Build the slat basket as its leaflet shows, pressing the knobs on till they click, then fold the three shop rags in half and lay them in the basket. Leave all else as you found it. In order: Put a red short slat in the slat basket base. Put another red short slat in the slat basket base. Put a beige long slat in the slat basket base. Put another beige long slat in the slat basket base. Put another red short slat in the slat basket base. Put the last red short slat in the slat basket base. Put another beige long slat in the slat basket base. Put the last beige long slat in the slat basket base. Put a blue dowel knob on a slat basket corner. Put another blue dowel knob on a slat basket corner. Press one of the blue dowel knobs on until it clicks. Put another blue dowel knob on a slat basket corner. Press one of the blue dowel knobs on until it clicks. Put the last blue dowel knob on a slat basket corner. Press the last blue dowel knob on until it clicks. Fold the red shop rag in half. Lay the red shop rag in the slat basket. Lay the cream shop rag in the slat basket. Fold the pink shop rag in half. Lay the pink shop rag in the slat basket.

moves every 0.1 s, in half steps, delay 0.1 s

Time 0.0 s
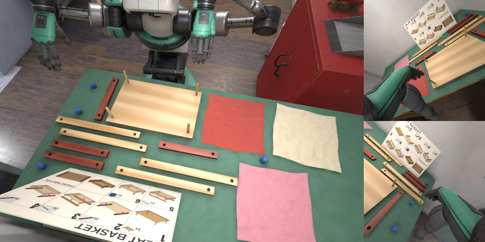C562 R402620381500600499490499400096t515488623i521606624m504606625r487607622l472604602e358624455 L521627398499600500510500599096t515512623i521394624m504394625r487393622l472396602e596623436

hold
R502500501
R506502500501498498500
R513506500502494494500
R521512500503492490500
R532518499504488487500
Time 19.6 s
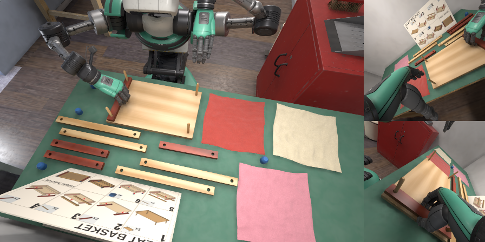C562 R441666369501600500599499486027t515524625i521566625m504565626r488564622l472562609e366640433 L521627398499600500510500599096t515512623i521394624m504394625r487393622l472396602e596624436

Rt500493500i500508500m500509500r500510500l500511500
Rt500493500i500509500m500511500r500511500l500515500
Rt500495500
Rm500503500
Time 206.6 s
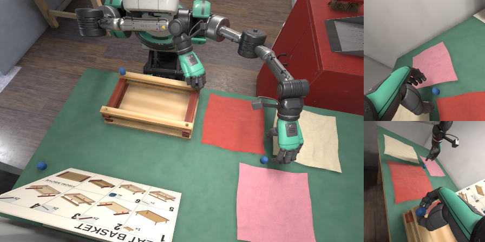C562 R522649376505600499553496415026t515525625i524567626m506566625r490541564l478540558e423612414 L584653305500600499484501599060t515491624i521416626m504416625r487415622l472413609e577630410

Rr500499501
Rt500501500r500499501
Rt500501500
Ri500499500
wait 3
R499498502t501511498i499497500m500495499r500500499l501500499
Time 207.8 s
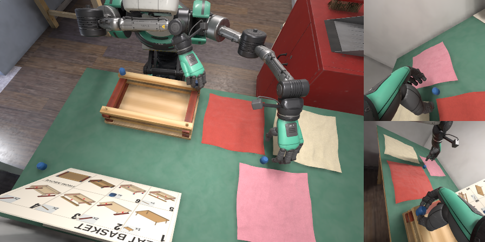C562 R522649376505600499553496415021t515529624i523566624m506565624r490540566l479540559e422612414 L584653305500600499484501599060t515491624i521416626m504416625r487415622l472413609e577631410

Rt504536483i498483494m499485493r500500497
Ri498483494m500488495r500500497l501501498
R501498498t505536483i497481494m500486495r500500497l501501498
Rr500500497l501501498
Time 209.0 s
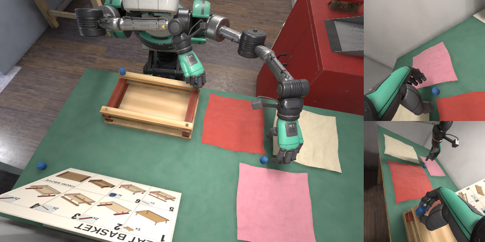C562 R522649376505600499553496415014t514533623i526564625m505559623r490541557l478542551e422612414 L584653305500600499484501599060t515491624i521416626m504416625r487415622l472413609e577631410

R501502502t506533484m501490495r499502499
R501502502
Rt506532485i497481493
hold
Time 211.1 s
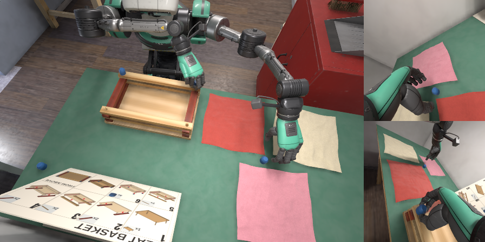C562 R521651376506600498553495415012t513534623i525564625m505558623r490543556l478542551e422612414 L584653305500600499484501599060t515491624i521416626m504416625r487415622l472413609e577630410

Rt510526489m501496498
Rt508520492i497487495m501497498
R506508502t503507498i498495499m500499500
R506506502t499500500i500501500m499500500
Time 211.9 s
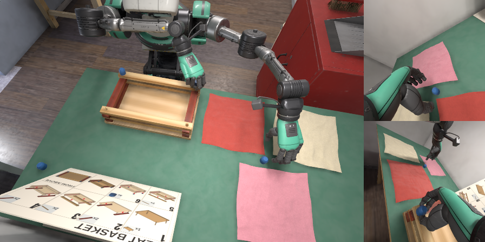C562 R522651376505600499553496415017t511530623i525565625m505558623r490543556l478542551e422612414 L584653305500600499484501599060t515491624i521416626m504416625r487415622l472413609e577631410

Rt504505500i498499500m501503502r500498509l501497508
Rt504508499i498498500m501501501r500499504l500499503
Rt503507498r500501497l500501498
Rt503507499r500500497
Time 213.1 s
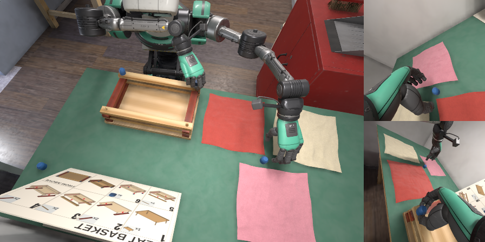C562 R522650376505600499553496415019t514529624i524565625m507562625r490541562l478539556e422611414 L584653305500600499484501599060t515491624i521416626m504416625r487415622l472413609e577631410

R502492501r500500499l501500499
R500494500
R500496500t501506499m500499500l500501498
Ri500498500r500501499
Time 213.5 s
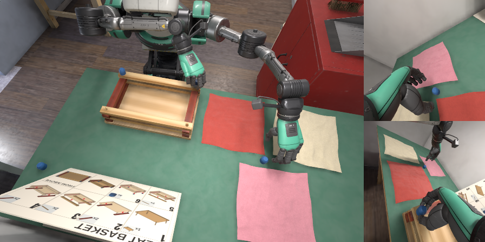C562 R522649376505600499553496415018t514530624i523565625m506561624r490541561l479539556e422611414 L584653305500600499484501599060t515491624i521416626m504416625r487415622l472413609e577631410

Rr500501499
hold
Rr500500499
Rt500505499
hold
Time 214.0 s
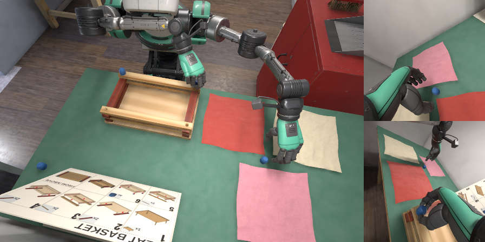C562 R522649376505600499553496415018t514530624i524565625m506561625r490542560l478540555e422611414 L584653305500600499484501599060t515491624i521416626m504416625r487415622l472413609e577631410

R500502500t500504499
R500504500
R500504500
hold
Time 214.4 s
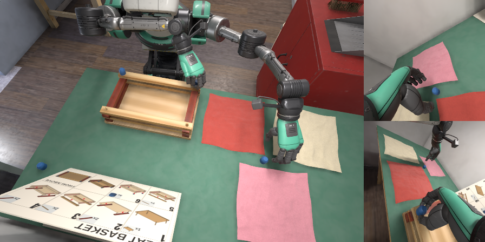C562 R522649376505600499553496415018t513530624i524565625m506561625r490541560l478540554e422611414 L584653305500600499484501599060t515491624i521416626m504416625r487415622l472413609e577631410

hold
hold
Rt501502500i500499500
Rt500499500i500499500m500499500
Ri500501500m500501500
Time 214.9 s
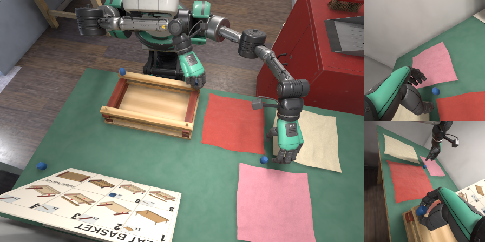C562 R522650376505600499553496415019t513529624i524565625m506561625r490541560l478540554e422611414 L584653305500600499484501599060t515491624i521416626m504416625r487415622l472413609e577631410

Rt500499500i500502500m500502500
Rt500498500i500503500m500503500
Rt500497500i500504500m500504500
Rt500497500i500502500m500504500
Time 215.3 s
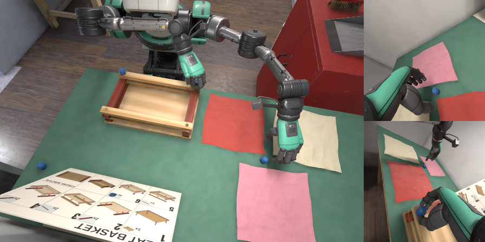C562 R522650376505600499553496415023t513527624i524567625m506564625r490541560l478540554e422611414 L584653305500600499484501599060t515491624i521416626m504416625r487415622l472413609e577631410

Rt501498500m500505500r500500502l500500502
Rt502499500r500500503l501499503
Rr500501503
Ri500501500r500500502l501499503
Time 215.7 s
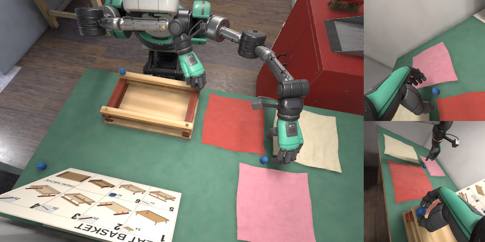C562 R522650376505600499553496415029t514525624i524569625m506569625r490541562l479540557e422611414 L584653305500600499484501599060t515491624i521416626m504416625r487415622l472413609e577631410

Rr500500502l500500502
Rl500500502
Rr500499502
hold
R499498502
R499494502
R500490500
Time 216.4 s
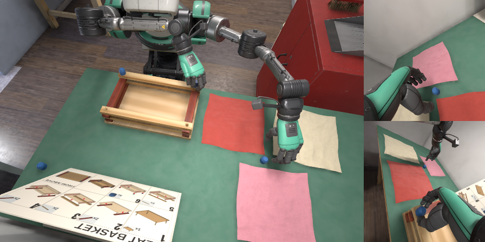C562 R522649376505600499553496415030t514525624i524569625m506569625r490540566l479539560e422611414 L584653305500600499484501599060t515491624i521416626m504416625r487415622l472413609e577631410

R500484500
R500482500i500499500
R501480502
R501480502501500502500t501502500i499500500
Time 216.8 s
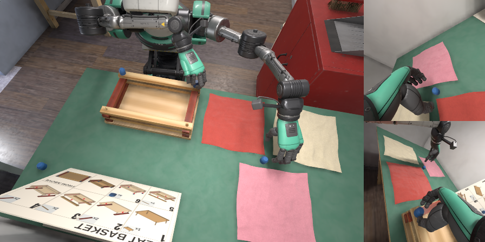C562 R522647376505600499553496415029t514525624i524569625m506569625r490540566l479539560e423611414 L584653305500600499484501599060t515491624i521416626m504416625r487415622l472413609e577631410

R502480501503500505500t501506499i500498500m500498500r500500499l500500499
R502484501502500507500t500501500i500500501m500500501r500500501l501500500
R502490501503500505500t500504499i500498500m500498500r500500499l500500499
R502494501t500498500i500499500m500499500r500500501l500500501
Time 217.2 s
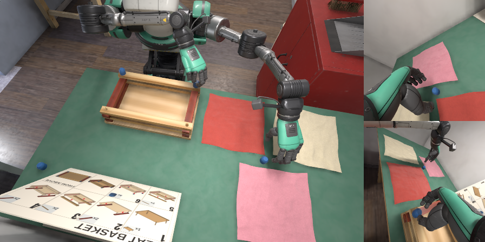C562 R522643376502600500553499415025t515528624i524568626m506568625r490540566l479539559e425609415 L584653305500600499484501599060t515491624i521416626m504416625r487415622l472413609e577631410

hold
R499498502499500502500
hold
hold
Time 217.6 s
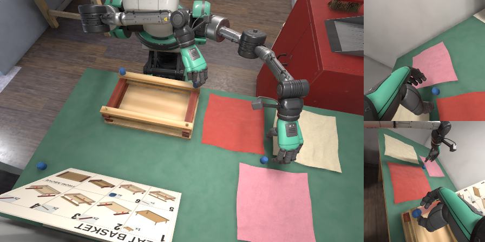C562 R522643376501600501553500415026t515527624i523567625m506567625r490540566l479539560e426609415 L584653305500600499484501599060t515491624i521416626m504416625r487415622l472413609e577631410

Rt500503500i500495500m500495500
hold
Rt500503501i500495500m500495500
Rt500503501i500495500m500495500
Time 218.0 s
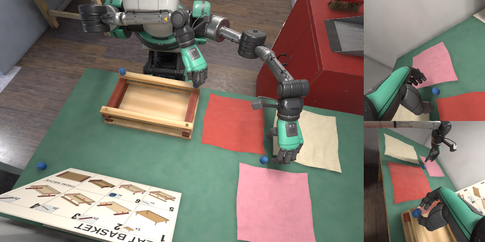C562 R523643376501600501553500415019t515529624i524563625m506563625r490540566l479539560e426609415 L584653305500600499484501599060t515491624i521416626m504416625r487415622l472413609e577631410

Rt500503500i500495500m500495500
Rt500505500i500494500m500495500
Rt500506500i500494500m500495500
Ri500494500m500495500
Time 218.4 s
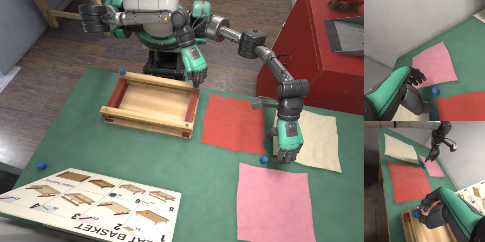C562 R523643376501600501553500415009t515533625i524557626m506557625r490540566l479539560e426609415 L584653305500600499484501599060t515491624i521416626m504416625r487415622l472413609e577631410

Rt500505500i500495500m500495500
Rt500506500m500496500
Rt500506500m500497500
Rt500503499i500498499m500498499
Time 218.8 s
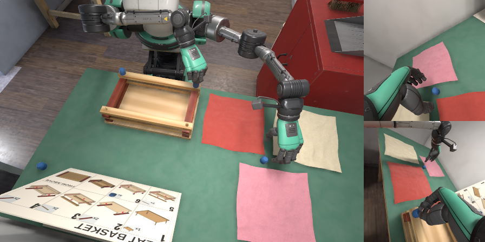C562 R523643376501600501553500415000t515540625i524551626m506551625r490540566l479539560e426609415 L584653305500600499484501599060t515491624i521416626m504416625r487415622l472413609e577631410

Rt500509497i499495498m500495498r500500498l500500498
Rt501514494i498492497m499493496r500500497l501500497
Rt501509497i499496498m500496498
R500500500t500503499i499498499m500499499r500500497l501501497
R500504500m500499500r500500497
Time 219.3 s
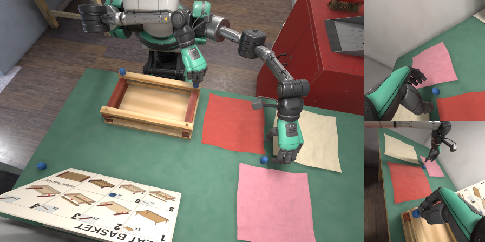C562 R523643376501600501553500415000t515543624i524550625m506549625r490540563l479539557e426609415 L584653305500600499484501599060t515491624i521416626m504416625r487415622l472413609e577631410

R500508500l500500498
R499508502r500501498l500500499
R498506501
hold
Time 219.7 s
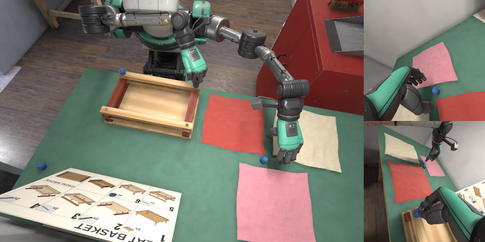C562 R523644377501600501553501416000t515542624i524550625m506550625r490541560l479540555e426610415 L584653305500600499484501599060t515491624i521416626m504416625r487415622l472413609e577631410

R500500500
Rr499500500
hold
hold
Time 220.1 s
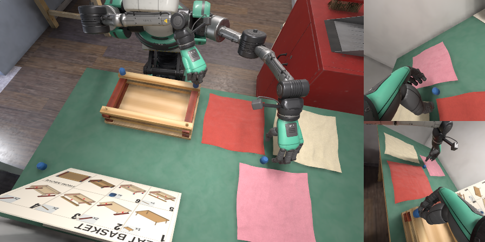C562 R522644376501600501553500415000t515542624i524550625m506550625r490541560l479540555e426610415 L584653305500600499484501599060t515491624i521416626m504416625r487415622l472413609e577631410

R500502500
R500506500
R499510502
R499512502t501507498i499495499m500497499r500500501l500500501
R500512500r500500502
Rl500500502
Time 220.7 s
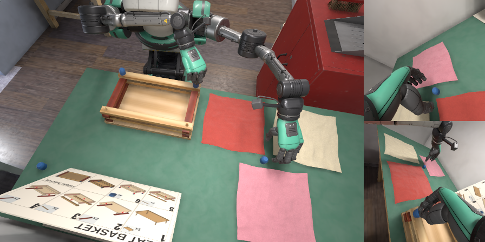C562 R522644376501600500553500415000t515541624i523549625m506549625r490541560l479540555e426610415 L584653305500600499484501599060t515491624i521416626m504416625r487415622l472413609e577631410

Rr500500502
Rm500498499
hold
R499514502
R499518502
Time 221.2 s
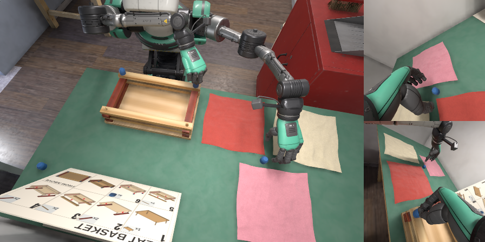C562 R522645376501600501553500415000t515540625i523548625m506549625r490541563l478540557e426610415 L584653305500600499484501599060t515491624i521416626m504416625r487415622l472413609e577631410

R500520500e498500499
R500522500
R499522502
hold
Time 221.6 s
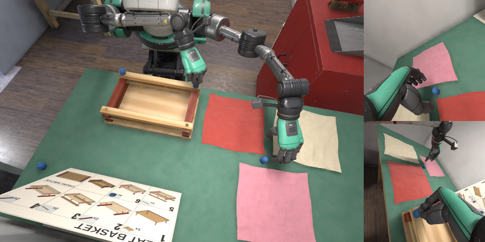C562 R522645376502600500553499415000t515540625i523548625m506549625r490541563l478540557e426609415 L584652306500600499484501599060t515491624i521416626m504416625r487415622l472413609e577630410

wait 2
R499524502
R500526500
R500528500
hold
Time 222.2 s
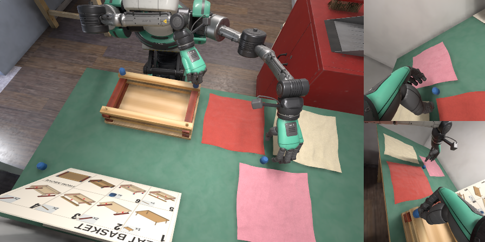C562 R522645376502600500553499415000t515540625i523548625m506549625r490541563l478540557e425610415 L584653306500600499484501599060t515491624i521416626m504416625r487415622l472413609e577630410

R499530502
hold
R500530500503498503500
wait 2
R499524502
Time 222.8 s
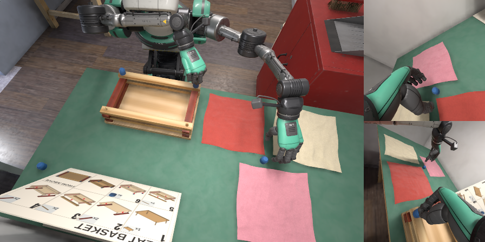C562 R522645376502600500554499416000t515540625i523548625m506549624r490541563l478540557e425610415 L584653306500600499484501599060t515491624i521416626m504416625r487415622l472413609e577630410

R499520502
R499510502
R499502502
R501494502t501505498i500499499m500500499r500500501l501499501
R501488502t500502499i500502500m500502500r500500502l500500501
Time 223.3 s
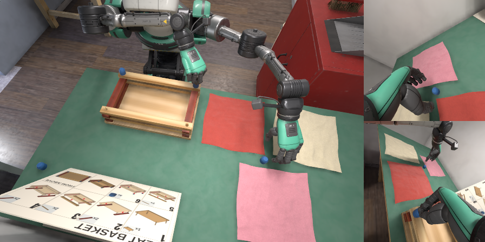C562 R522645376501600501554500416000t515541625i524548625m506549625r490541563l478540557e426610415 L584653305500600499484501599060t515491624i521416626m504416625r487415622l472413609e577631410

R500486500t500494500i500510501m500509501l500500502
Rt500499500i501506501m500504501r500500502
R500498500t500495500i500509500m500507500
Rt500494500i500508500m500507500r500499501l501499501
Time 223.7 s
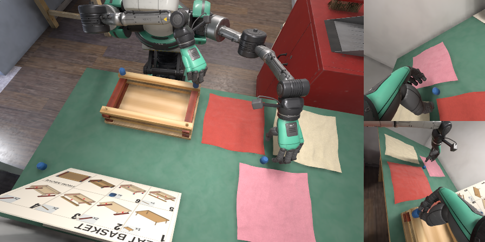C562 R522643376501600501554501416002t515538624i524554626m506555625r490541565l478540559e426609415 L584652305500600499484501599060t515491624i521416626m504416625r487415622l472413609e577630410

hold
Ri500504500
hold
hold
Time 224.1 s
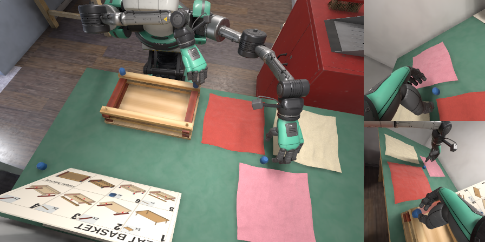C562 R523643376501600501554501416015t515532624i524562626m506562626r490540566l479539560e426609415 L584653305500600499484501599060t515491624i521416626m504416625r487415622l472413609e577630410

Rt500499500
Rt500498500i500502500m500502500
Rt500496500i500503500m500503500
Rt500497500
hold
Rt500498500i500502500m500502500
Rt500497500i500503500m500503500
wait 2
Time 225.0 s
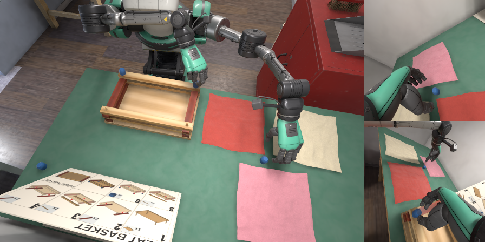C562 R523643376501600501554501416025t515527624i524567626m506567626r490540566l479539560e426609415 L584653305500600499484501599060t515491624i521416626m504416625r487415622l472413609e577630410

Rt501498500i500502500m500502500
Rt501497500i500503500m500503500
hold
Rt500498500
hold
R500504500
R500510500
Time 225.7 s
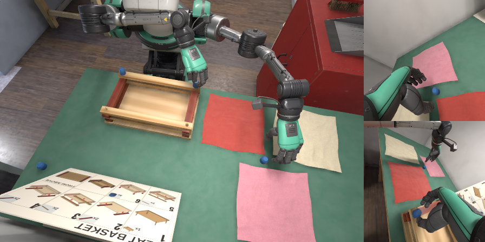C562 R523643376501600501554501416032t515523624i524570626m506571626r490540566l479539560e426609415 L584653305500600499484501599060t515491624i521416626m504416625r487415622l472413609e577630410

R499516502
R499520502
R500522500
R500522500e496500501
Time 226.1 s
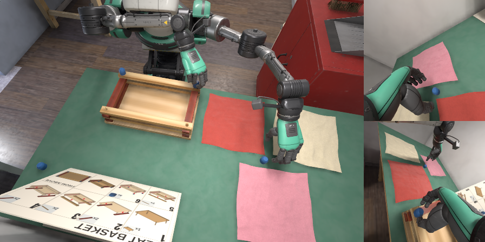C562 R522646376501600501554501416033t515523624i524570626m506571626r490540566l479539560e426610415 L584653305500600499484501599060t515491624i521416626m504416625r487415622l472413609e577630410

R500518500e498498501
R499512502e498502499
R499506502
hold
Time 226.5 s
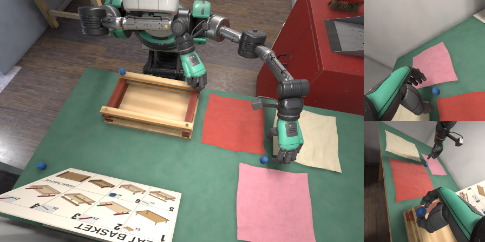C562 R523650376501600501554501416033t515523624i524570626m506571626r490540566l479539560e425611414 L584653305500600499484501599060t515491624i521416626m504416625r487415622l472413609e577631410

hold
hold
Rt500503500i500496500m500497500
Rt500505500i500494500m500494500
Rt500505500i500494500
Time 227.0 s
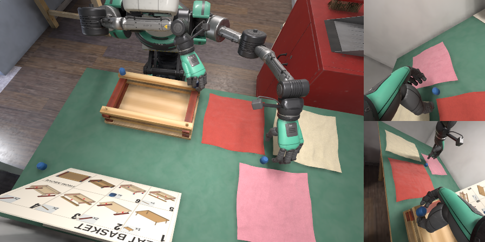C562 R522650376501600501554501416030t515524624i524568626m506569626r490540566l479539560e425611414 L584653305500600499484501599060t515491624i521416626m504416625r487415622l472413609e577631410

Rt500504500i500495500m500494500
Rt499500500i500498500m500499500
Rt500504499i500497499m500498499r500500499l500501499
Rt500505499r500500497l501500497
Rt501507499i499496499m500497499
Rr500500497l501500497
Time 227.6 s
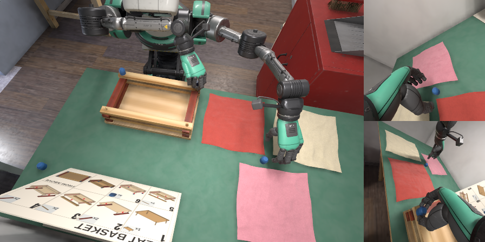C562 R522650376501600501554501416020t515528624i524563625m506563625r490540565l479539559e425611414 L584653305500600499484501599060t515491624i521416626m504416625r487415622l472413609e577631410

Rr500500497l500500497
hold
Rt500504499i500497499m500499500r500501498l500501498
R500498500
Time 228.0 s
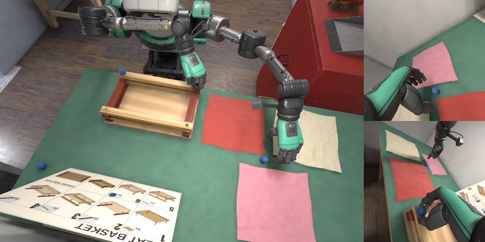C562 R522650376501600501554501416019t515528625i524563626m506562625r490540561l479539555e425611414 L584653305500600499484501599060t515491624i521416626m504416625r487415622l472413609e577631410

R500496500l500501500
R500494500r500501500
R500492500
R500492500
R499492502t501506498
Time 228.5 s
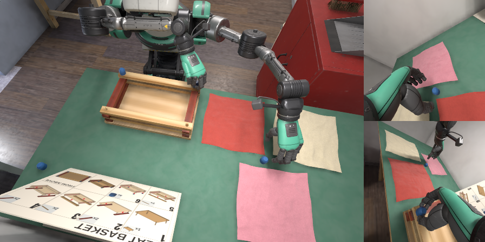C562 R522649376501600501554501416020t515527625i524563625m506562625r490541560l478540555e425611414 L584653305500600499484501599060t515491624i521416626m504416625r487415622l472413609e577631410

R499492502t501507498m500498499
Rr500500499l500500499
Rt501506499i499496499
hold
hold
